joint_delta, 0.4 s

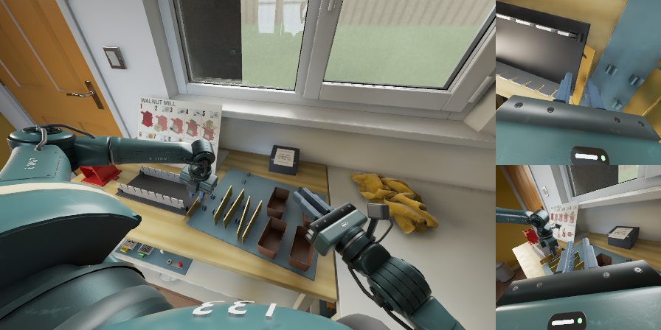R joints 29 29 -58 123 -163 21 -155, 409 81 1006, 49 87 -1, 87 -49 -1, 16. L joints 71 74 -91 110 -113 86 52, 375 420 838, -6 28 -96, 21 -93 -29, 24. Torso joints 387. Base. Head 31 39. Camera 103 44 1326, 67 40 -63, 51 -86 0

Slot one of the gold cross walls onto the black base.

L500498500500500501502476 E499500
